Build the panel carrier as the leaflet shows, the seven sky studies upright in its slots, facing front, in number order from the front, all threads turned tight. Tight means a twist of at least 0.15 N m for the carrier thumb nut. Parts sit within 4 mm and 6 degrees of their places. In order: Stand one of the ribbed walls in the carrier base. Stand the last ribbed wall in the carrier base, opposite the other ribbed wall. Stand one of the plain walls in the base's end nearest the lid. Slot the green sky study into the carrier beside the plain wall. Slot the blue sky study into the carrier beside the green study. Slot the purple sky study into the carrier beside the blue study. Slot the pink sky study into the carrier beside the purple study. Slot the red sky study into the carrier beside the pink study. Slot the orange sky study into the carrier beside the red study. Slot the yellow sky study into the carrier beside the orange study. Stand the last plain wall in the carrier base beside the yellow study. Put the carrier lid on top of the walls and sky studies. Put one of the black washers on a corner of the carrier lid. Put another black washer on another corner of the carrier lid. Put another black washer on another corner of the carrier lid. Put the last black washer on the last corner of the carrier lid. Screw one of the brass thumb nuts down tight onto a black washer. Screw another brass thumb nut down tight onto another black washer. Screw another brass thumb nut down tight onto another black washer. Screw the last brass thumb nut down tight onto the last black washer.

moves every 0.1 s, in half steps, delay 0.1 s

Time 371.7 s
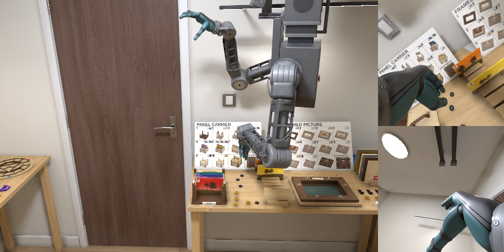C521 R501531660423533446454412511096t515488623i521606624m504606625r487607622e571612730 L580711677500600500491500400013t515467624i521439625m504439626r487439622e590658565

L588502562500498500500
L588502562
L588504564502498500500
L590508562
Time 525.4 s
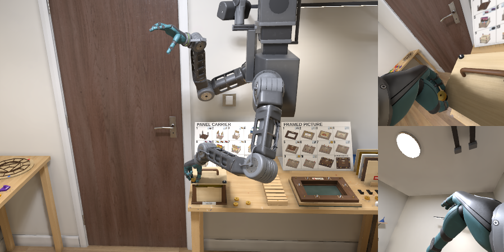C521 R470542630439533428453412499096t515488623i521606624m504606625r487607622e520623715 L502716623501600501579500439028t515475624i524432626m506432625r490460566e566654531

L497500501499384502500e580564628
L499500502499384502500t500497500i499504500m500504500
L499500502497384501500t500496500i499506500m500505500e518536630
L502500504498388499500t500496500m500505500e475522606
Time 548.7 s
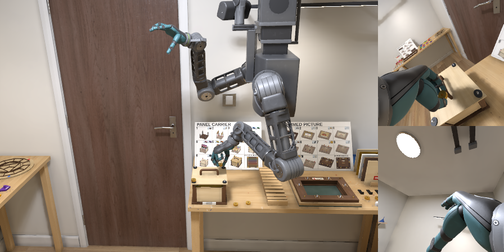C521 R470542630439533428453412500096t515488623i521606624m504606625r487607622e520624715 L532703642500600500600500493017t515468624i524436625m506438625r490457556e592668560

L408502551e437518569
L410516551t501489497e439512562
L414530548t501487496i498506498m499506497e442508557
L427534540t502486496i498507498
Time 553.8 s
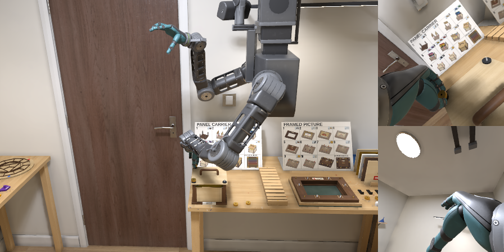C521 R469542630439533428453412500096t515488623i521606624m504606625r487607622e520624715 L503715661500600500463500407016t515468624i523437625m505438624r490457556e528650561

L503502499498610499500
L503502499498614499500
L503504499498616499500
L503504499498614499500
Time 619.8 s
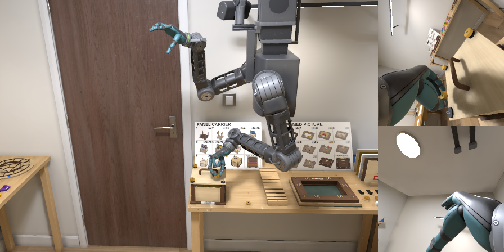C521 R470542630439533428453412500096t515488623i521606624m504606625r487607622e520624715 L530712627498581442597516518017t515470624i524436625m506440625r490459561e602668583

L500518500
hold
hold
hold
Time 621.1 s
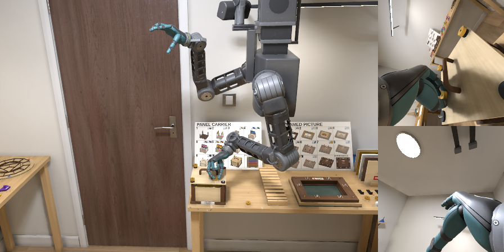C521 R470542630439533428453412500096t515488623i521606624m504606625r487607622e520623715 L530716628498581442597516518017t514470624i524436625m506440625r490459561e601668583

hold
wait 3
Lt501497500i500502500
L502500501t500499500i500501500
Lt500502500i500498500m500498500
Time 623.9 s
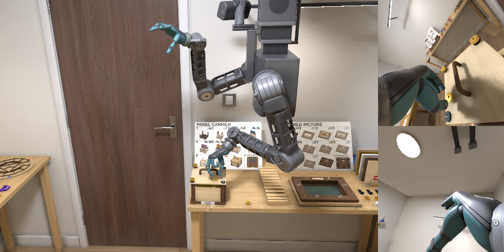C521 R470542630439533428453412500096t515488623i521606624m504606625r487607622e520624715 L530711627499592462597510523028t515474624i524432625m506432625r490460566e607667577

L498492492533498501500m500499500e504496455
L500492493533496501500e490498443
L498492492533496501500e485496439
L499494494533498501500e497492447
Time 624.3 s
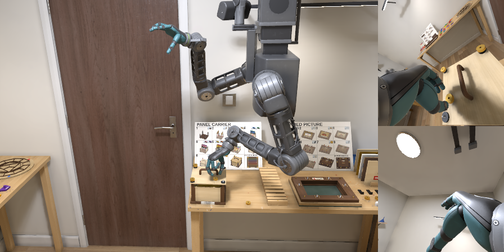C521 R470542630439533428453412500096t515488623i521606624m504606625r487607622e520624715 L529709627500598482596505527029t515475624i524431625m506431626r490460566e607666569

L499496494530498498500
L502498497520498499500
L500498500
L500500500
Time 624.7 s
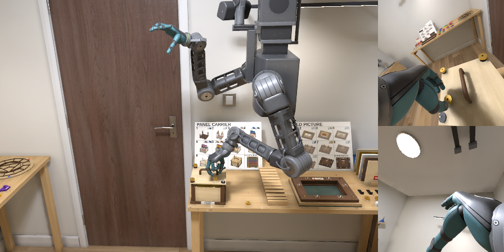C521 R470542630439533428453412500096t515488623i521606624m504606625r487607622e520624715 L530709627500600500596500529029t515475624i524431625m506431626r490460566e608664561

hold
hold
hold
L498502499500490500500m500501500
L497502498500478500500
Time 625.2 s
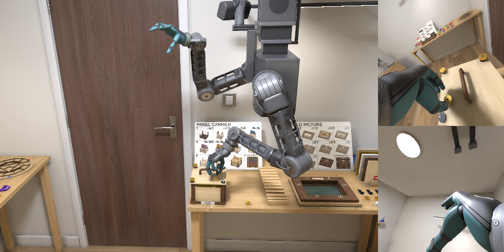C521 R470542630439533428453412500096t515488623i521606624m504606625r487607622e520624715 L529709626500600500595500531029t515475624i524431625m506431626r490460566e608664561

L496500499500476500500e490508522
L496498499500480500500e474510507
L497500498499488502500
L500504500
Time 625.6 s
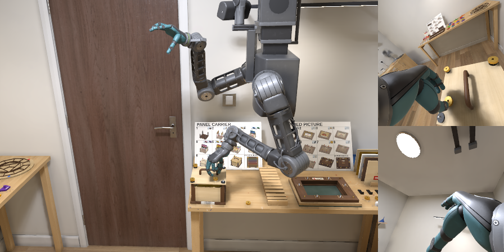C521 R470542630439533428453412500096t515488623i521606624m504606625r487607622e520624715 L528709626500600500590500544029t515475624i524431625m506432625r490460566e606666564

hold
hold
L500500500
hold
L500502500
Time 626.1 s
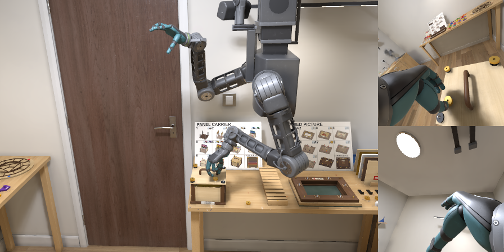C521 R470542630439533428453412500096t515488623i521606624m504606625r487607622e520624715 L528709626499600500589501545029t515475624i524431625m506432625r490460566e606666564

L502510501501500498500
L503520502
L505526503
L503526502
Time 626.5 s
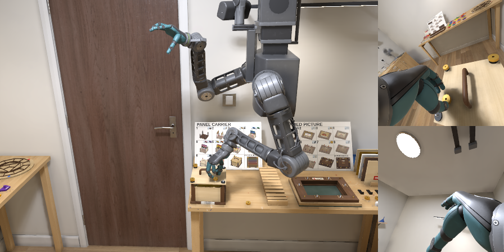C521 R470542630439533428453412500096t515488623i521606624m504606625r487607622e520624715 L529712627500600500589500545029t515475624i524431625m506432625r490460566e606666564

L502522501
L500520500
hold
L500504500
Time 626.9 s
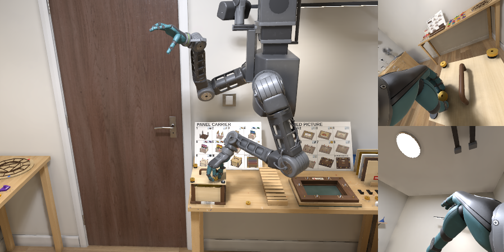C521 R470542630439533428453412500096t515488623i521606624m504606625r487607622e520624715 L529717627500600500589500545029t515475624i524431625m506432625r490460566e606666564

hold
Lt500495500i500504500m500505500
hold
Lt500495500i500505500m500505500
Lt500493498i500503499m500504498
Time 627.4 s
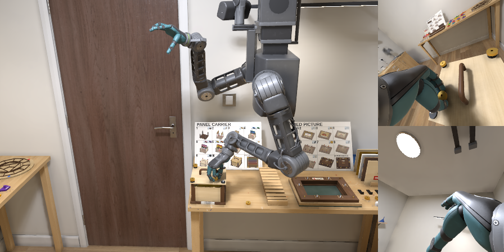C521 R470542630439533428453412500096t515488623i521606624m504606625r487607622e520624715 L529717627500600500589500545022t515472624i524435625m506436626r490460566e606666564

Lt502479493i499509497m499510495r500499498
Lt503474490i498511496m499513494r500500497
Lt503473489i498513496m499514494r500500497
Lt502476490i498511496r500500497
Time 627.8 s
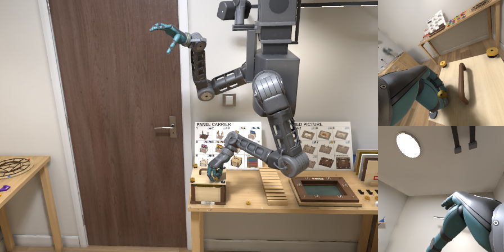C521 R470542630439533428453412500096t515488623i521606624m504606625r487607622e520624715 L529717627500600500589500545016t516468623i523437624m505437625r490460563e606666564

Lt501482494i499508498m500511496r500500497
Lt501483495r500500497
Lt500484495m501510496r500500497
L500496500t500487496i499506498m500509496r500499497
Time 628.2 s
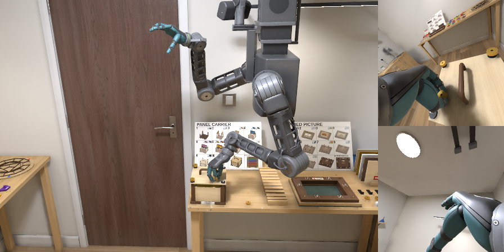C521 R470542630439533428453412500096t515488623i521606624m504606625r487607622e520624715 L529717627500600500589500545016t516468624i524438625m506437625r490460559e606666564

L500490500t500488496i499504498m500507497
L500480500t500489497i499503499r500499498
L500468500t500490497m500506497r500499498e496500499
L502464497498506499500t500487496i499505499m500508497
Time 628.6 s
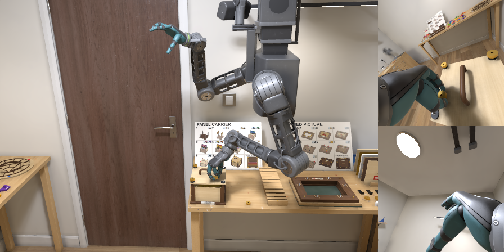C521 R470542630439533428453412500096t515488623i521606624m504606625r487607622e520624715 L529714627500600500589500545017t515469624i523437625m506437625r490458557e606666564

L507472490498516499500r500499499
L516482484500522500500t500485495i499507498m500510496
L519492479500528500500
L520496477500532500500
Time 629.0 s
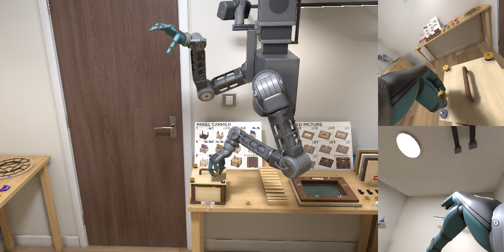C521 R470542630439533428453412500096t515488623i521606624m504606625r487607622e520624715 L532708624500600500595500531017t515469624i523438625m506437625r490457556e606663555

L520498477500534500500
L520498477500532500500
L519500479500532500500
L518506481500530500500
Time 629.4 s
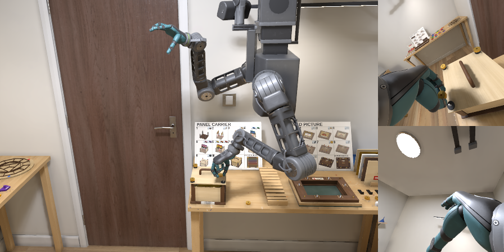C521 R470542630439533428453412500096t515488623i521606624m504606625r487607622e520624715 L536708619500600499600500507017t515469624i523438625m506437625r490457556e605657541

L514512483500524500500t501486496m499509497e482472444
L509514490501516498500e482482462
L503510495
L501508498500502500500
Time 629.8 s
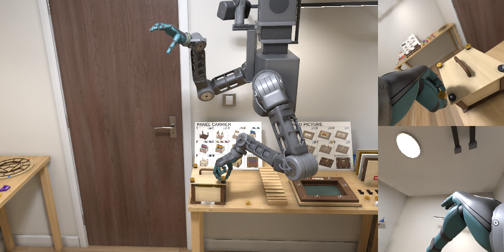C521 R470542630439533428453412500096t515488623i521606624m504606625r487607622e520624715 L538710617501600500600499494017t515469624i523438625m506437625r490457556e602654533

L500504500t501487496i499505498
hold
Li500505499
hold
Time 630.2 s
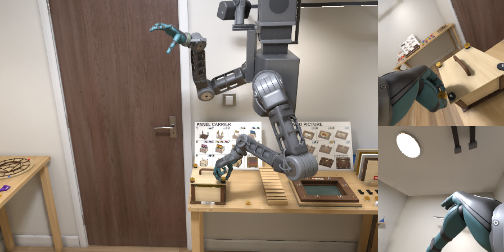C521 R470542630439533428453412500096t515488623i521606624m504606625r487607622e520624715 L538711617500600500600499494017t515469624i523438624m506437625r490457556e602653533

Lt501486496
Lt501487496
L501502506t501488497m500508497
L503504514
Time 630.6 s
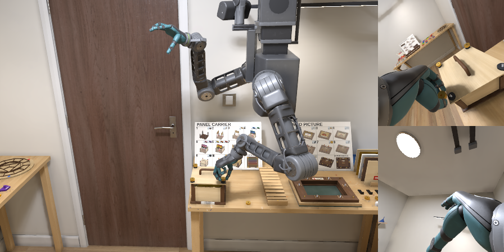C521 R470542630439533428453412500096t515488623i521606624m504606625r487607622e520624715 L539711617501600500600499494017t515469624i524438625m506437625r490457556e602654533

L502504518t500489497i499504499
L500504517t500489497i499503499m500507497
L501506513t500490497
L501506506t500491498m500506498
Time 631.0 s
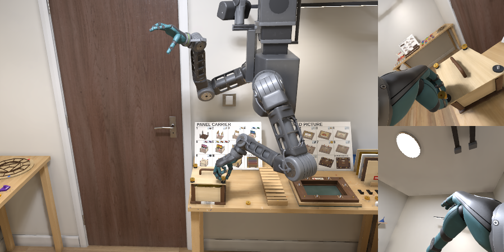C521 R470542630439533428453412500096t515488623i521606624m504606625r487607622e520624715 L539712620500600500600499494017t515469624i524438625m506437625r490457556e603656536

Li499503499
hold
hold
Lt501492498
L500502500i500502500
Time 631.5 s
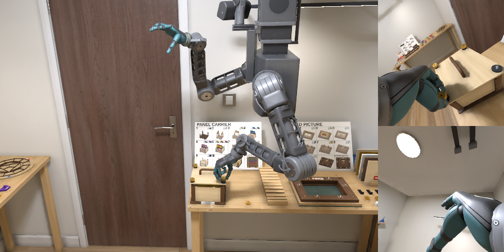C521 R470542630439533428453412500096t515488623i521606624m504606625r487607622e520624715 L539713621500600500600499494018t515470624i523438625m506437626r490457556e603656537

L500506500m500505498
L500508500t500492498i500502499
L500510500t500493498
L500510500t500494498
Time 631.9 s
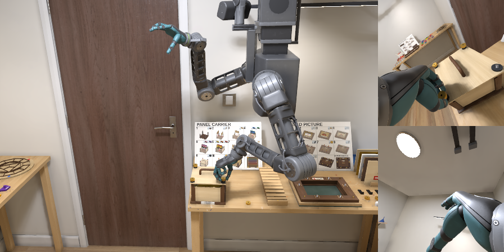C521 R470542630439533428453412500096t515488623i521606624m504606625r487607622e520624715 L539714620501600499600499494018t515470624i524438625m506437625r490457556e603656537

L500510500t500493498
L502508501t500490497i499503499m500507497
L500498500t501484495i499506498m500509496r500500501
L502498501t501481494i499507498m500510496
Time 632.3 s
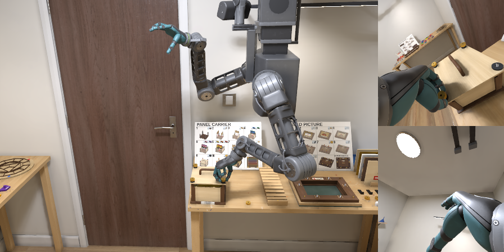C521 R470542630439533428453412500096t515488623i521606624m504606625r487607622e520624715 L539715620500600500600500494017t515470624i523438624m506437625r490457556e603656537

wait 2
Lr500500499
L500500500
Lt500487496i499504499m500508497
L501498498502502501500
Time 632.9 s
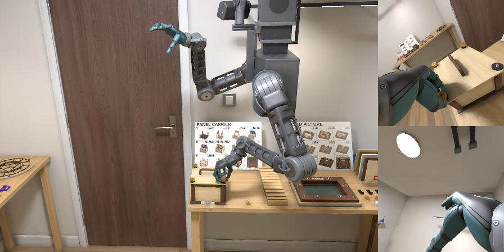C521 R470542630439533428453412500096t515488623i521606624m504606625r487607622e520624715 L539715620500600500600499494016t515469624i524438624m506437625r490457556e603656537

L501498498502518501500
L501500498500556500500t500488497
L500500500500592500500
L500500500500610500500e376436405
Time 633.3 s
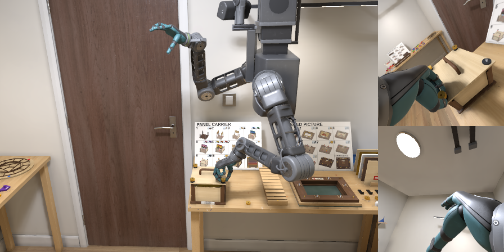C521 R470542630439533428453412500096t515488623i521606624m504606625r487607622e520624715 L539715620500600500595500467017t515469624i523438625m506437625r490457555e598653531

L500500500500612500500t501486496i499505499
L500500500500604500500t501484495i499505498m500509496
L500500500500596500500
L499500502500590500500t501485496m499508497
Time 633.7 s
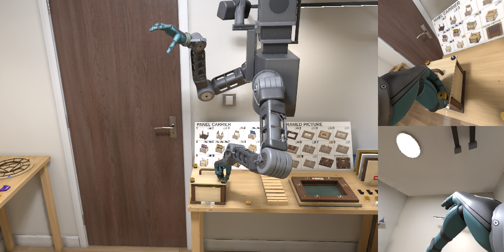C521 R470542630439533428453412500096t515488623i521606624m504606625r487607622e520624715 L539715620499600499537499407017t515469624i523439624m507437625r490457555e567638514

L499500502501588498500t501485495m499509497
L499500502501588498500t501483495
L498500503500590500500
L498502503500592500500
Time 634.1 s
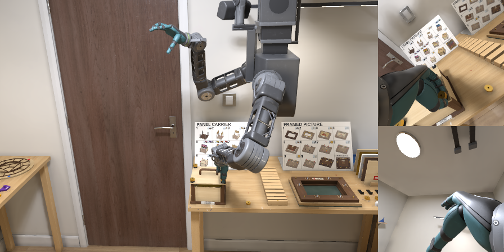C521 R470542630439533428453412500096t515488623i521606624m504606625r487607622e520624715 L539715620499600500474500403017t516469624i523438624m506438625r490457555e548632517

L498502503498598499500
L499502504498608499500t499484495i500505499
L498500506498614499500
L500500507498616499500
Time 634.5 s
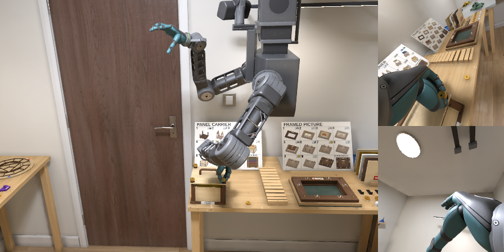C521 R470542630439533428453412500096t515488623i521606624m504606625r487607622e520623715 L539715620499600500421500439016t516469624i523438624m506438625r490457555e536633525

L500502507497616501500t498485495m500507497
L501502506499616502500t497486496i499504499
L503500507499616502500t497487496m500506497
L503500507497616501500t497488496
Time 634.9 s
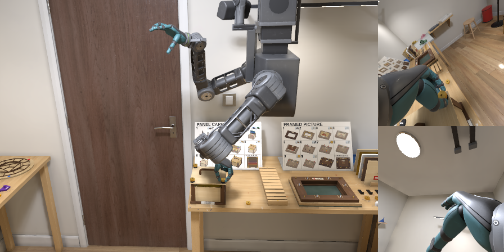C521 R469542630439533428453412500096t515488623i521606624m504606625r487607622e520623715 L538715620500600501402499518017t516469624i524438625m506438625r490457555e523636543

L503502507497616501500i499503499m500506498
L504500508497616501500i499504499e461486590
L503500507499586502500t497486496i499505499m500507498
L503500507499542502500t497484495i499507498m500509497
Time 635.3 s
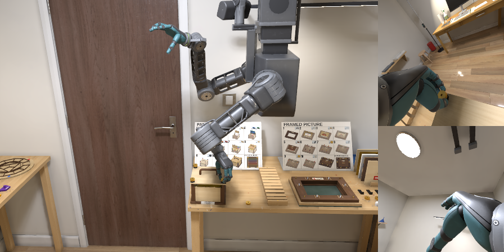C521 R469542630439533428453412500096t515488623i521606624m504606625r487607622e520623715 L538715620501600501449500586017t516469624i524437625m506437625r490457555e513634564

Lm499510496
Lt498485495i499506498m499509496
Lt498487496i499505498
Lt499494498i500502499m500504498
L502498504500498500500t500501500i500499500m501500500
L502498504502470501500t500502500i500498500m501498500
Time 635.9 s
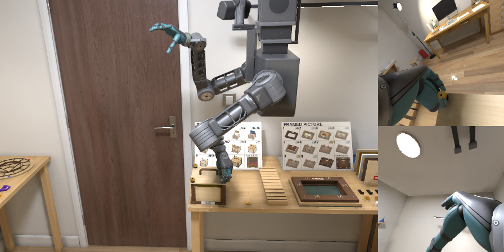C521 R470542630439533428453412500096t515488623i521606624m504606625r487607622e520623715 L538715620500600500454500589018t515469624i524437625m506437625r490457555e513634565

L501498503502426501500t500504500i500496500m500496500
L499498502500396500500m500497500
L498500499501388498500
L499502497503386499500e543504411
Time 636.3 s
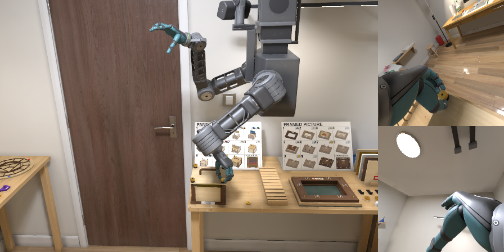C521 R470542630439533428453412500096t515488623i521606624m504606625r487607622e520623715 L538714621500600500414500551026t515473624i524433625m507433625r490457555e519637552

L499502497503386499500t500501500m500499500r500501504
L501500498503386499500i500499501r500501505
L501500498501388498500r500500506
L499500497501388498500r500501506
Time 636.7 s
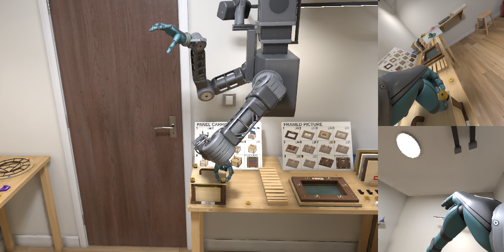C521 R470542630439533428453412500096t515488623i521606624m504606625r487607622e520623715 L538715620500600500402500480027t515474624i524433625m507432626r490458559e527636537

L498500499503386499500e569478419
L501500498503392502500r500502504
L503500499502402501500r500501502
L504500501503408499500
